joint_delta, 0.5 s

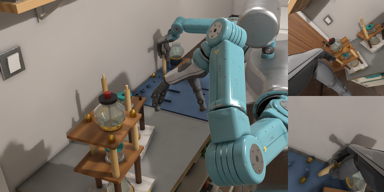R joints 86 80 -80 60 73 -52 28, 506 -708 113, 0 0 -100, 75 -66 0, 17, tips 15 32 125, 24 63 126, 6 65 125. L joints 123 64 -49 130 105 -116 68, 341 269 401, 0 0 -100, -100 0 0, 96, tips 15 12 123, 21 -106 124, 4 -106 125. Torso joints 248. Base. Camera 280 1045 878, 17 -85 -50, -98 -17 -6

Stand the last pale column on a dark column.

R500500500500500500500484t501515495i499492498m500493498 B500500500
